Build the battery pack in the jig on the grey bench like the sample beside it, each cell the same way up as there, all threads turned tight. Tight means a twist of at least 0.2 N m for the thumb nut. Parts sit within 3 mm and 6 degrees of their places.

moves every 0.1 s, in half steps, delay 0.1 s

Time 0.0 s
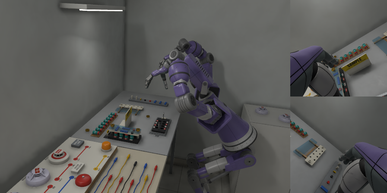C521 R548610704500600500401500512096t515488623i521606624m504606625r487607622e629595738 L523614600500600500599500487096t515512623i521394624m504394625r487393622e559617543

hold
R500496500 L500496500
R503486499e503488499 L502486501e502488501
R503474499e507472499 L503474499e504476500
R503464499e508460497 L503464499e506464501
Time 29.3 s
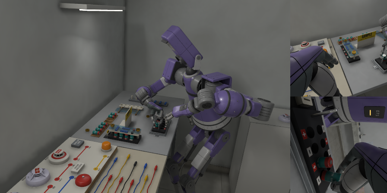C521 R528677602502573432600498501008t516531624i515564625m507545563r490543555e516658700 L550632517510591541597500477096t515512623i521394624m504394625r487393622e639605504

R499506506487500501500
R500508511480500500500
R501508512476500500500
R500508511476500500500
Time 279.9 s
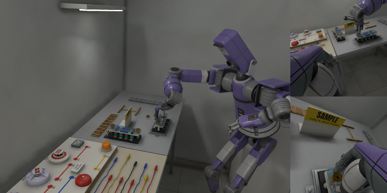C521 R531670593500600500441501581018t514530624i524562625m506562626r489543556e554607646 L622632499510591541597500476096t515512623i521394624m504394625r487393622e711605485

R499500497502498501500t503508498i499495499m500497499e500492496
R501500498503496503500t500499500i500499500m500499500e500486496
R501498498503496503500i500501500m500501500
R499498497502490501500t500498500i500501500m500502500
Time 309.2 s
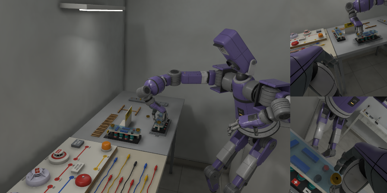C521 R531670594503600498600497498032t515523624i523571625m506571625r490541566e554611642 L622632499510591541597500476096t515512623i521394624m504394625r487393622e711605485

hold
R499500502501500503500
hold
hold
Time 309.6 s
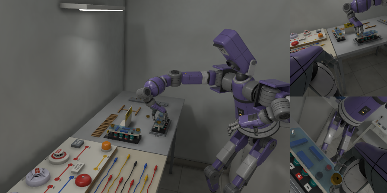C521 R530670594502600500600498509032t515523624i523571625m506571625r490541566e554610639 L622632499510591541597500476096t515512623i521394624m504394625r487393622e711605485

R497500501t500502500i500497500m500497500
R497502501502502501500t500504500i500495500m500495500
R498502499500504500500t500504500m500495500
R500500500500504500500t500504500i500495500m500495500
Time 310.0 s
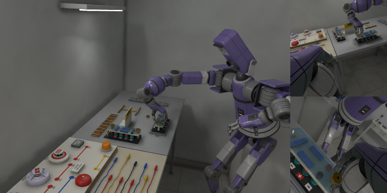C521 R530670594502600500600498508026t515526624i523567625m506567625r490541566e554610639 L622632499510591541597500476096t515512623i521394624m504394625r487393622e711605485

R500500500500504500500t500504500i500495500m500495500
R500500500500510500500i500495500m500499500
R500500500500542500500t500504500i500500499
R499502502500580500500t500503499i500497499m500497499e503496571
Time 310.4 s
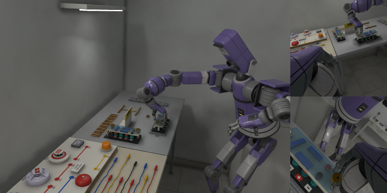C521 R530670594502600500600498501021t515529624i524564626m506565626r490541566e554611640 L622632499510591541597500476096t515512623i521394624m504394625r487393622e711605485

R499502502500602500500t501507498i499495498m500495498r500500498
R501500503500610500500t503510497i499493498m500493497r500500497
R501500503500612500500e529492616
R501500503499610502500m499494498r500500497
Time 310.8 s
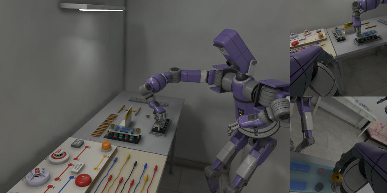C521 R530670594501600500575499433018t514530624i524563625m507563625r490541564e556610658 L622632499510591541597500476096t515512623i521394624m504394625r487393622e711605485

R501500503499614502500r500500497
R502500501497608501500i499493499m499495499e537470578
R502500501497594501500t503510498r500501497
R504500502498580499500
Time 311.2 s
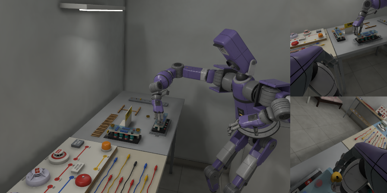C521 R530670594500600499505499400018t514530624i524563625m506562625r490541560e563606678 L622632499510591541597500476096t515512623i521394624m504394625r487393622e711605485

R502500501500570500500
R503500499500566500500r500501497e507472510
R503502499500562500500
R503502499500566500500
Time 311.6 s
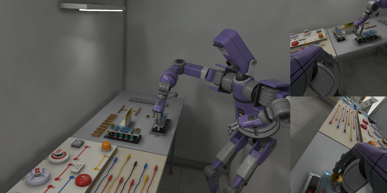C521 R530670594500600499455499410018t514530624i524563626m506562625r490542557e566600683 L622632499510591541597500476096t515512623i521394624m504394625r487393622e711605485

R503500499502574501500e493500486
R501500498501580503500
R501500498501592503500
R501500498502602501500e463498431
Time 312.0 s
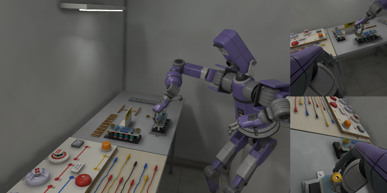C521 R531670594499600499415499447018t514530624i524563626m506562625r490542556e565600681 L622632499510591541597500476096t515512623i521394624m504394625r487393622e711605485

R501500498502610501500t504511497r500501500
R499500497502612501500e462496395
R499500497504612502500
R499498497504610502500
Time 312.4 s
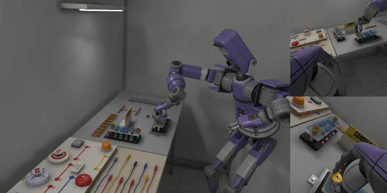C521 R531670594499600499403499523018t514530624i524563626m506562625r490543556e558600664 L622632499510591541597500476096t515512623i521394624m504394625r487393622e711605485

R502498496504576502500
hold
R501498498502506501500
hold
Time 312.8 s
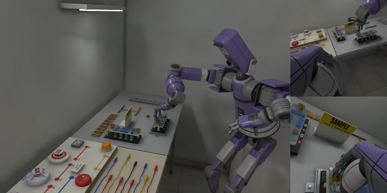C521 R531670594498600501422498562018t515530624i524563626m506562625r490543556e554603650 L622632499510591541597500476096t515512623i521394624m504394625r487393622e711605485

Rt503508498i499495498m500497499
R500500500t501503499i499498499m500499499
R500500500501498498500t500499500i500501500m500501500
R498500499501496498500t500499500
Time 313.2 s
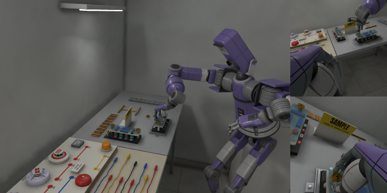C521 R531670594498600501422498562019t514529624i524564626m506563625r490543556e554603650 L622632499510591541597500476096t515512623i521394624m504394625r487393622e711605485

R498498499500494500500t500498500i500501500m500502500
R500498500500466500500t500498500i500502500m500502500e504488526
R500498500500428500500t501496500i500505500m500505500
R501500503500406500500t501495500i500506500m500506500r500498504e519486583
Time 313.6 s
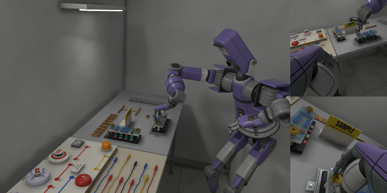C521 R530670593499600501412498547023t514527624i524566626m506565626r490543556e555602652 L622632499510591541597500476096t515512623i521394624m504394625r487393622e711605485

R501498503500398500500r500497507
R501500503501396498500t500498500
R499502502499396497500m501501500r500499505e539500590
R499502502498396499500i500500499r500500504
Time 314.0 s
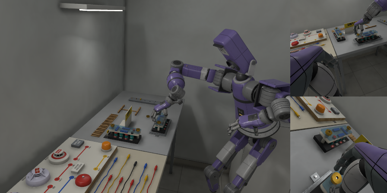C521 R531670594499600501403499474033t515523624i524571626m506571626r490540563e560600670 L622632499510591541597500476096t515512623i521394624m504394625r487393622e711605485

R501500503498402499500e529490553
R499500502498412499500
R497500501498426499500
R497500501498436499500
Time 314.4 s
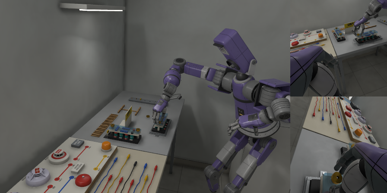C521 R531670594499600499441499419033t515523624i524571625m507571626r490540566e566598682 L622632499510591541597500477096t515512623i521394624m504394625r487393622e711605485

R497500501498440499500
R498500499500438500500
R498500499500432500500
R500500500500422500500
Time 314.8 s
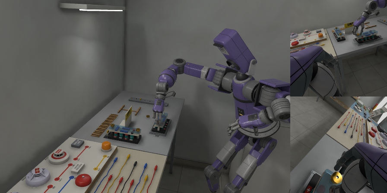C521 R530670594499600499482499402033t515523624i524571625m507571626r490540566e566599682 L622632499510591541597500476096t515512623i521394624m504394625r487393622e711605485

R500500500498414499500
R501500498498406499500
R501500498500398500500
R501500498500394500500e463514402
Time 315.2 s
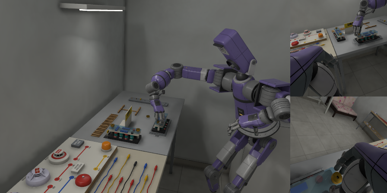C521 R530670594500600498546498411033t515523624i524571625m507571626r490540566e561606674 L622632499510591541597500476096t515512623i521394624m504394625r487393622e711605485

R498500499500394500500
R498500499502394501500
R500500500502396501500e483500391
R500500500502396501500
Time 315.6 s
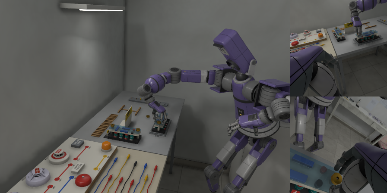C521 R530670594502600498595497468033t515523624i524571625m507571626r490540566e555609652 L622632499510591541597500476096t515512623i521394624m504394625r487393622e711605485

R498498499502394501500
R498500499504396502500e503490425
R498502499503406503500
R497502501503440503500
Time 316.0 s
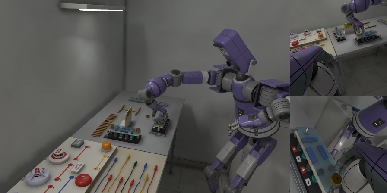C521 R530670594503600500591497542033t515523624i524571625m507571626r490540566e554609634 L622632499510591541597500476096t515512623i521394624m504394625r487393622e711605485

hold
R497500501
R498498499500500500500
hold
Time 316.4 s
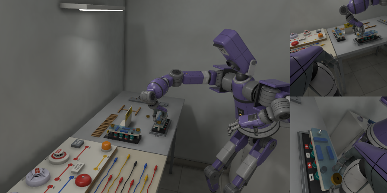C521 R530670594502600501582498557033t515523624i524571625m507571626r490540566e554608631 L622632499510591541597500476096t515512623i521394624m504394625r487393622e711605485

R500500500
Rt500503500i500498501m500496500
Rt500505500i500496501m500494500
R498500499500502500500i500496500
R498500499500504500500t500504500i500494500m500494500
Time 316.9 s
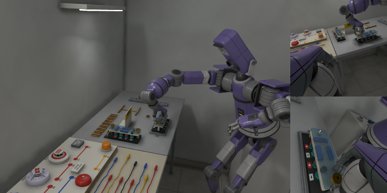C521 R530670594502600501582498557027t515526624i524569626m507566626r490540566e554608631 L622632499510591541597500476096t515512623i521394624m504394625r487393622e711605485

R501500498500504500500t500504500i500494500m500494500
R500500500500504500500t500504500i500495500m500499499
R500500500499512502500t500501500i500494500
R500500500501548503500t500504499i499496499m499494498
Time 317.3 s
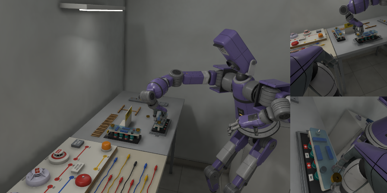C521 R530670594502600501584498554020t515529625i524563626m507565626r490540566e554608631 L622632499510591541597500476096t515512623i521394624m504394625r487393622e711605485

R500500500500584500500t501512497i499493498m499490497r500500498e497506540
R499502502500602500500t502516495i498492497m499488497r500500497
R499502502500610500500t502518494i498491497m500489496e500502588
R499500502500612500500t502520493i498490496m500488495r500500497
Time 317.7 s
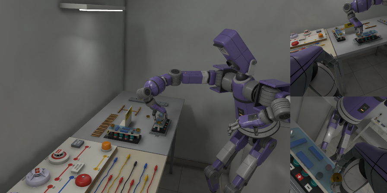C521 R530670594501600500600499496017t515530624i524561626m506563626r490541564e554609639 L622632499510591541597500476096t515512623i521394624m504394625r487393622e711605485

R499500502500612500500t503522493i498489496m500487495r500500497e515494612
R499500502499612502500
R499500502499612502500r500500497e534488614
R499502502497610501500e539480603
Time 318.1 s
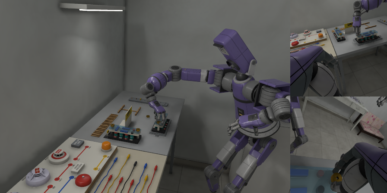C521 R530670594501600500564499423017t515530624i524561625m507563626r490541561e557608662 L622632499510591541597500477096t515512623i521394624m504394625r487393622e711605485

R501502503499604502500
R501500503499590502500t502521492r500501498
R501502503499578502500e521464536
R501502503500572500500
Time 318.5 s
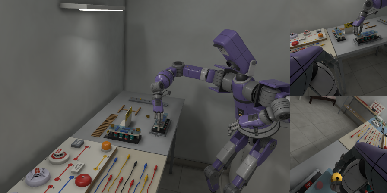C521 R530670594500600499497499400016t515531624i524561625m507563626r490541558e564604679 L622632499510591541597500476096t515512623i521394624m504394625r487393622e711606485

R502502501500564500500r500501498
R502502501500562500500e507502514
R504502502500564500500e507530514 Le501494503
R501502503502574501500e501542507
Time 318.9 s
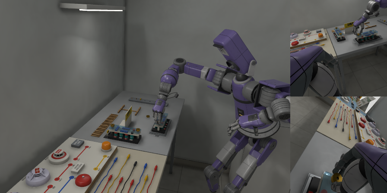C521 R530670594500600499452499412017t514530624i524561625m507563626r490542556e566598682 L622632499510591541597500476096t515512623i521394624m504394625r487393622e711606485

R500500500501578503500
R500500500501580503500
R500500500500576500500
R500500500500572500500
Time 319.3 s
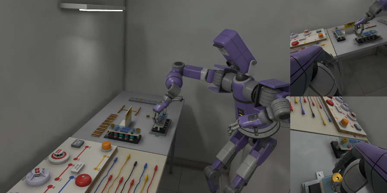C521 R531670594498600499413498451016t514530624i524561625m507563626r490542556e565605681 L622632499510591541597500476096t515512623i521394624m504394625r487393622e711605485

R500500500500564500500t505522492r500501500e475496449
R500500500500556500500
R500498500502552501500
R500498500502548501500
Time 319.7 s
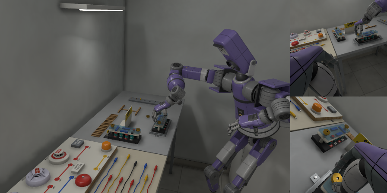C521 R531670594498600499400498494016t513531624i524561625m507563626r490543556e560605671 L622632499510591541597500476096t515512623i521394624m504394625r487393622e711605485

R500500500500536500500t507521493
R502500501500518500500
R502498501
hold
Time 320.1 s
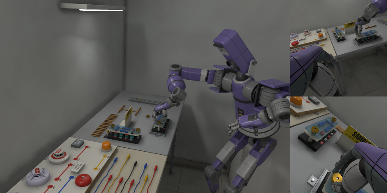C521 R531670594498600500401498515016t514530624i524561625m507563626r490543556e557606664 L622632499510591541597500476096t515512623i521394624m504394625r487393622e711605485

hold
Rt504513496i498494498m499492497
R502498501500498500500t501502500i500499500m500499500
Rt500499500i500501500m500501500
R502498501500496500500t500499500i500501500m500501500
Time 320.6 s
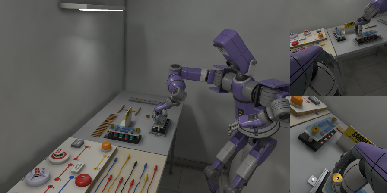C521 R531670594498600500401498514019t514529624i525562626m507564627r490543556e557606664 L622632499510591541597500476096t515512623i521394624m504394625r487393622e711605485

R502498501t500498500i500502500m500501500
R502498501498498499500t500498500i500502500m500502500
R502498501498496499500t501494500i499508500m500507499r500499503
R500500500500490500500t501495500i499508499m500507498r500498506
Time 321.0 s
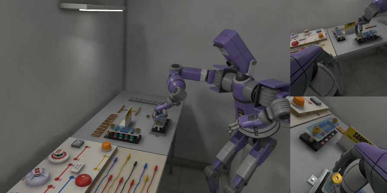C521 R531670594498600500401498512024t514527624i525565626m507567627r490543556e557606665 L622632499510591541597500476096t515512623i521394624m504394625r487393622e711605485

R500500500501460498500m500504499r500497507e513492534
R499500502501426498500i500501499m500500499r500498506
R498500504500406500500i500499500r500499504
R499502502498400499500r500500503e538494572
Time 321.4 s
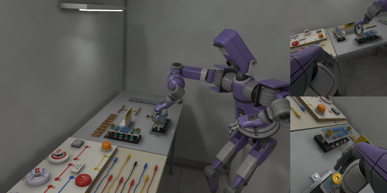C521 R531670594499600500403499475034t514523624i524571625m507572625r490540563e560605672 L622632499510591541597500476096t515512623i521394624m504394625r487393622e711605485

R500502500498404499500
R500502500498412499500e519482531
R497502501497434501500
R496498500497468501500
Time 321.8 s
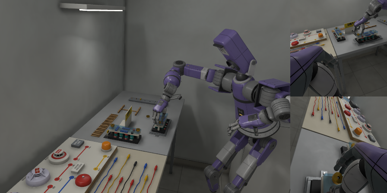C521 R531670594499600499439499421033t515523624i524570625m507571625r490540566e566603683 L622632499510591541597500477096t515512623i521394624m504394625r487393622e711605485

hold
hold
hold
Rt500504500i500496500m499496500
R501500503500502500500
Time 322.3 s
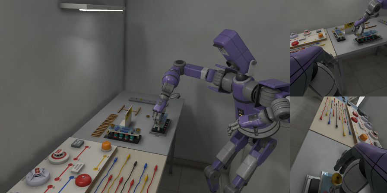C521 R531670594499600498446498416033t515523624i524570625m507571625r490540566e567602684 L622632499510591541597500476096t515512623i521394624m504394625r487393622e711605485

R501502503500504500500t500504500i500496500m500496500
R500500500500504500500t500504500i500496500m500496500
R500500500500504500500i500496500m500496500
Rt500503500i500496500m500496500
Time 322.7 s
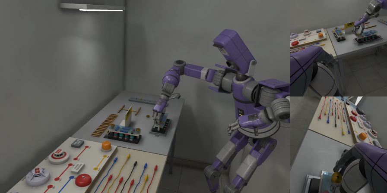C521 R531670594499600498444498417022t515528624i524565625m506566625r490540566e567602684 L622632499510591541597500476096t515512623i521394624m504394625r487393622e711605485

R500500500500508500500t500504500i500496500m500501500
R500500500500516500500t501504499i499498499m500498499
R501502498500522500500t502517494i498492497m500491496r500500498
R501502498500528500500t503524491i498489496m499488495r500500497
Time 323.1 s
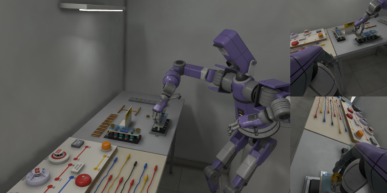C521 R531670594499600498437498422019t515530624i524563625m506565625r490540566e567603684 L622632499510591541597500476096t515512623i521394624m504394625r487393622e711605485

R500500500500530500500t503522492
R500498500500530500500m499488496r500500497
R500498500500530500500t505522492i498490497r500500497
R500498500502528501500t506525490i497488496m500486494
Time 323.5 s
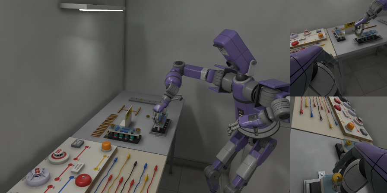C521 R531670594499600499422498438016t513532623i524561625m506565625r490540562e566604682 L622632499510591541597500476096t515512623i521394624m504394625r487393622e711605485

R500500500502528501500t507528488i497487495m500484493r500501497
R501500498500528500500t508530486i497485494m500483492e489496480
R500498500500526500500t508530487r500501497
R500500500500524500500t509530487
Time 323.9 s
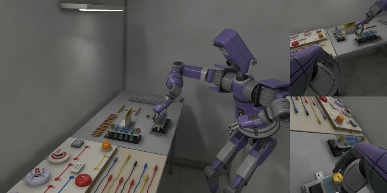C521 R531670594498600499411498455015t511532623i524561624m507565625r490541559e564604679 L622632499510591541597500476096t515512623i521394624m504394625r487393622e711605485

R500498500500526500500r500501498
R501498498500524500500
R500500500500524500500
R500498500500524500500t511531486r500501499
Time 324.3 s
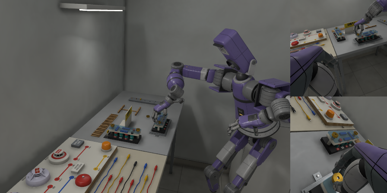C521 R531670594498600499404498471015t511532623i525560624m507565625r490542556e562604676 L622632499510591541597500476096t515512623i521394624m504394625r487393622e711604485

R500498500502522501500
R500498500502522501500e490496478
R500498500500522500500
R500498500500520500500t512531487m498482492
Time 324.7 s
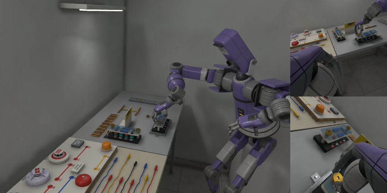C521 R531670594498600500401498487015t511532623i525560624m507565625r490543556e560604671 L622632499510591541597500476096t515512623i521394624m504394625r487393622e711604485

R500498500500518500500
R500498500500512500500t513531486
R500498500500508500500
R500500500500508500500
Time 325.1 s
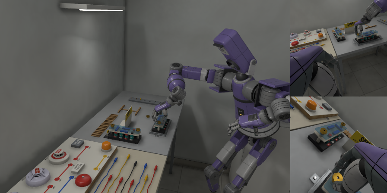C521 R531670594498600500400498498015t512532623i525561624m506564625r490543556e559604669 L622632499510591541597500476096t515512623i521394624m504394625r487393622e711605485

R500500500500508500500
R500498500500508500500
R500498500500506500500
R500498500500506500500t513531486
